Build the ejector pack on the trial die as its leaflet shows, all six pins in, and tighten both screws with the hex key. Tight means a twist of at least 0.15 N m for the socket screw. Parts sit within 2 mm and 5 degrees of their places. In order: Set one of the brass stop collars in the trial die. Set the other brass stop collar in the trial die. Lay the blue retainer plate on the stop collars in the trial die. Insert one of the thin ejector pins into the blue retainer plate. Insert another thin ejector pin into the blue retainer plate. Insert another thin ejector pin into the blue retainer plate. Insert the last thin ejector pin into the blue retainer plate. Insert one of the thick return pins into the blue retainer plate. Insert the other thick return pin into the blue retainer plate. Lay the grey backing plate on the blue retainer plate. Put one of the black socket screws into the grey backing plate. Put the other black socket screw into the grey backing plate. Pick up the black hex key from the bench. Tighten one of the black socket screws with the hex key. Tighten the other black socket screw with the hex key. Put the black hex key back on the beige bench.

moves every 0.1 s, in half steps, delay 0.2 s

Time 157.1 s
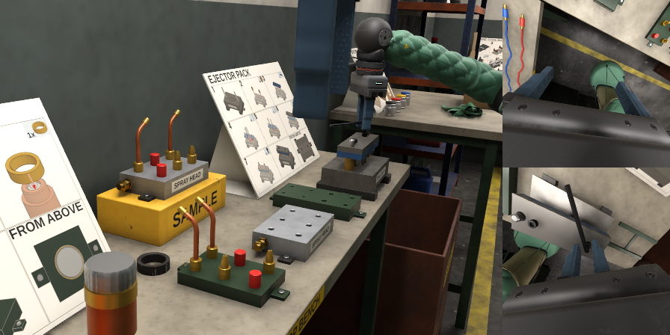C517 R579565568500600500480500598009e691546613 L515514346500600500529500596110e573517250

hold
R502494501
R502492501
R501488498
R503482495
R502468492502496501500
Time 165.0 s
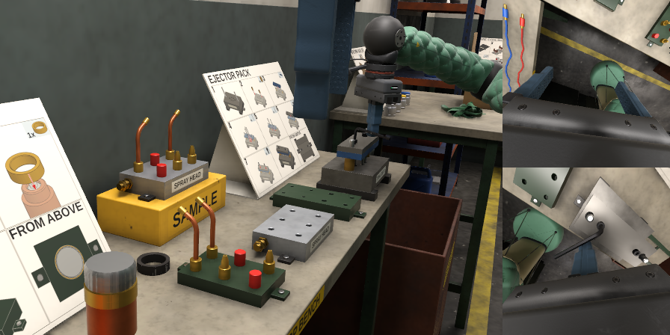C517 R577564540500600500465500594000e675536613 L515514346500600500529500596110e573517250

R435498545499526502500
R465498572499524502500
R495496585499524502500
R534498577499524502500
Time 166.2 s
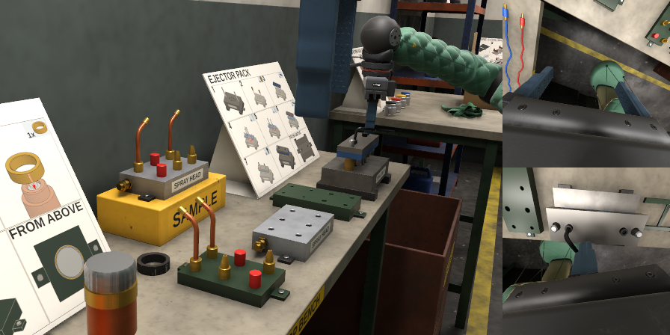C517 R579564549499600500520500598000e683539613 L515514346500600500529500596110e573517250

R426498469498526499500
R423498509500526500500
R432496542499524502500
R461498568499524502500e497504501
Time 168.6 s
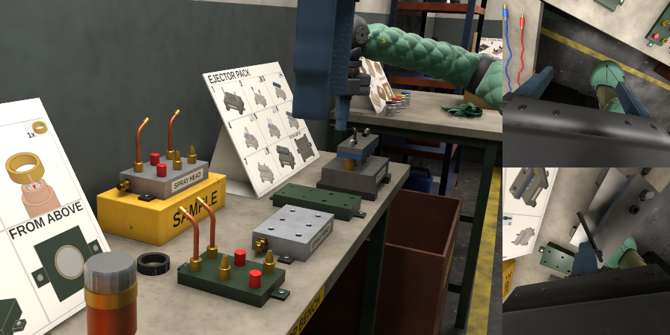C517 R564564555500600500596500526000e673535613 L515514346500600500529500596110e573517250

R555498437500524500500
R524498426501524498500e478480501
R499496430501524498500e456464500
R481496445498524499500
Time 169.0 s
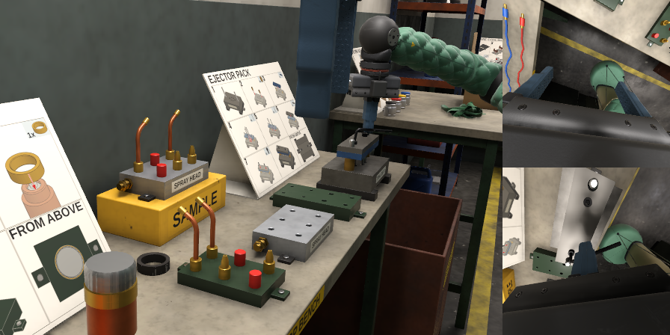C517 R579564550499600500600501508000e684540613 L515514346500600500529500596110e573517250

R474498457498524499500
R472498472498516499500
R475498483
R478498490
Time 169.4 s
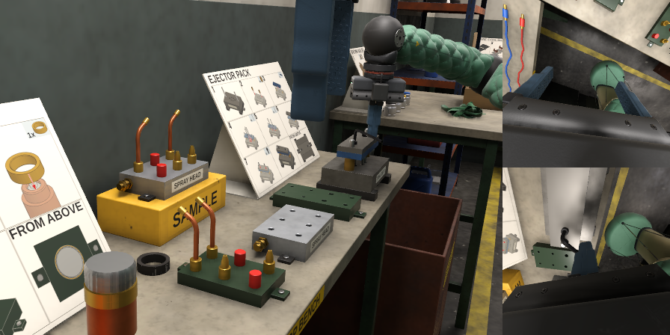C517 R576564538500600500599500490000e675533613 L515514346500600500529500596110e573517250

R482498494
R486496496
R488496497
R492498498
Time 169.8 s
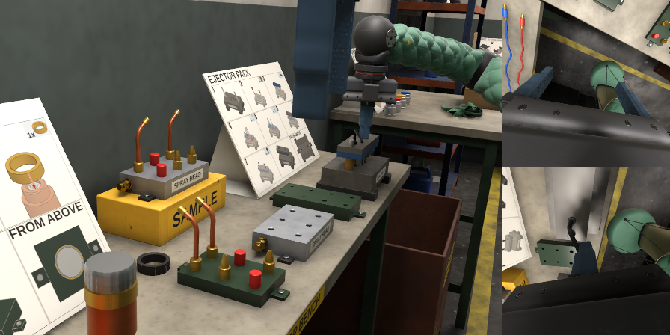C517 R571564536500600500599500487000e669530612 L515514346500600500529500596110e573517250

hold
hold
R494498499
R489498498
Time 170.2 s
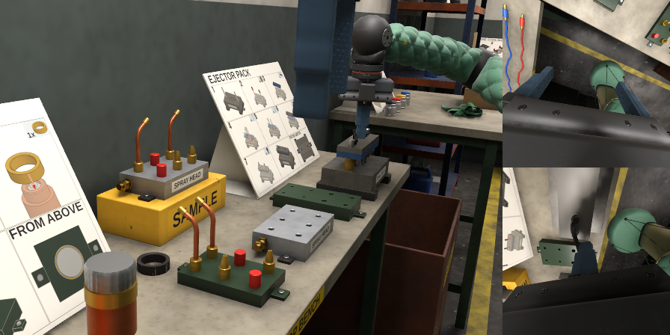C517 R570564536501600500599499487000e667530612 L515514346500600500529500596110e573517250

R489498498
hold
hold
hold
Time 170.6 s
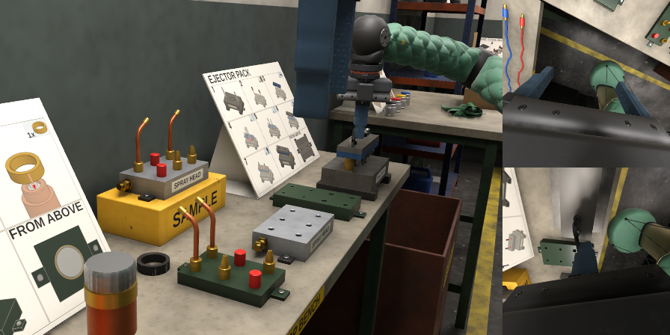C517 R569564536501600500599499487000e666529612 L515514346500600500529500596110e573517250

R506492497
R514484496
R514458496
R506436501501502503500e496476495
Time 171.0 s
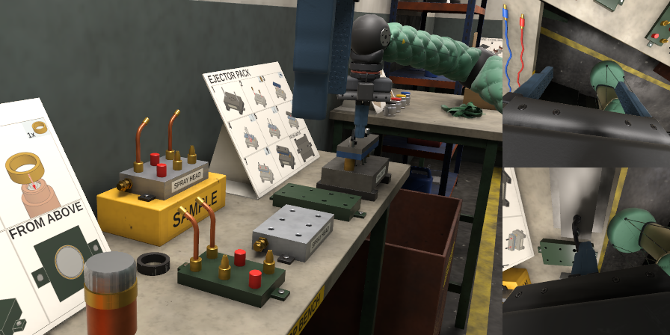C517 R569563536501600500599499487000e667529612 L515514346500600500529500596110e573517250

R496444514501512503500e494476494
R489470524500522500522
R489508524498522499500
R491536516500516500500
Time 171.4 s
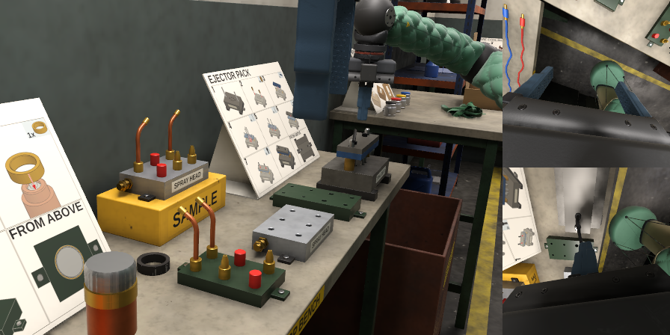C517 R569553537499600500598501482000e668526611 L515514345500600500529500596110e573517250

R498548508
R501542503
R504526500500500500500
hold
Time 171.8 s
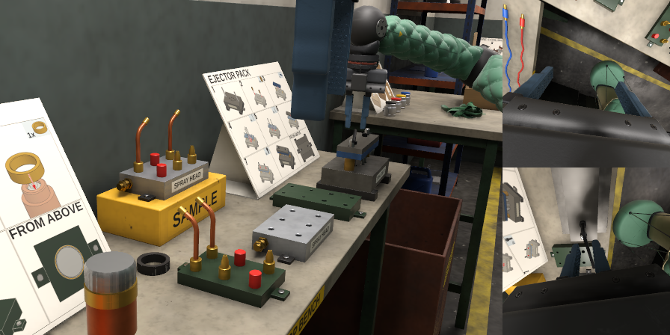C517 R567560540500600500596500472022e668529612 L515514346500600500529500596110e573517250

hold
R500498500500500500478
hold
hold
hold
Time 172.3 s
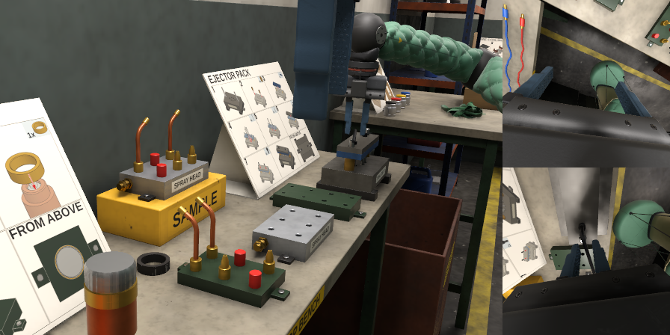C517 R568563540500600500596500472022e668530612 L515514346500600500529500596110e573517250

hold
R503496499
hold
hold
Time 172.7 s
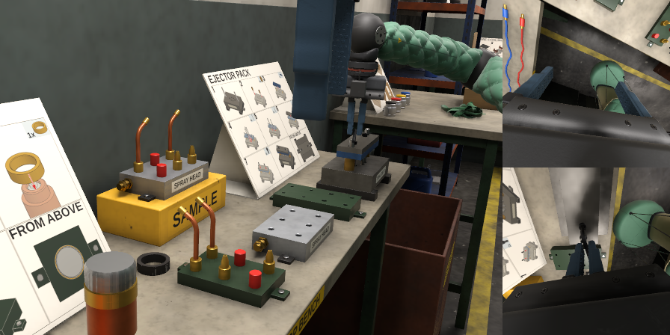C517 R567563540500600500596500472005e668530612 L515514346500600500529500596110e573517250

hold
R505494499
R505492499
R503488499
R498482499
R495468497502500501500
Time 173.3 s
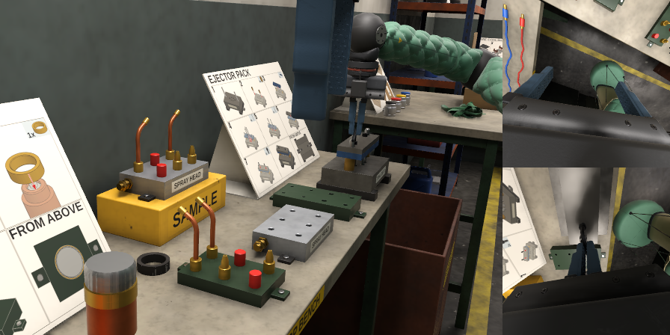C517 R568563540500600500596500473005e669530612 L515514346500600500529500596110e573517250

R490464494500496504500
R472480484498490511500e478478494
R453502473498484515500e468480495
R438520464498478520500e454492496
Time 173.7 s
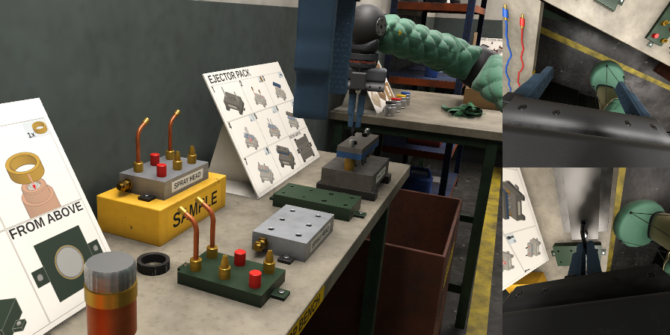C517 R566558539499600500596501473005e667528612 L515514346500600500529500596110e573517250

R427532458498474524500e448504498
R422538455497474529500e449506496
R421538452497472529500e449506496
R422538451497472529500e447506495
